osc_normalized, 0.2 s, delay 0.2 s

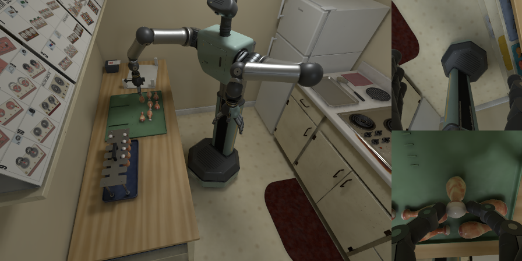R 419 -492 104, -1 1 -100, -52 -85 0, 23, tips 0 -22 145, 23 103 129, 0 19 146, -23 101 131. L 355 341 331, 0 0 -100, 48 -88 0, 126, tips 0 76 145, 23 -74 147, 0 -74 147, -23 -74 147. Base. Camera 993 773 1106, -46 -49 -74, -74 67 1

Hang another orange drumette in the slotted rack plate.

[0.000, 0.000, 0.000, 0.000, 0.000, 0.000, 0.93, 0.000, 0.023, -0.015, 0.000, -0.032, 0.020, 0.000, -0.056, -0.024, 0.000, -0.024, 0.025, 0.000, 0.000, 0.000, 0.000, 0.000, 0.000, -1.00, 0.000, 0.000, 0.000, 0.000, 0.000, 0.000, 0.000, 0.000, 0.000, 0.000, 0.000, 0.000, 0.000, 0.000, 0.000]
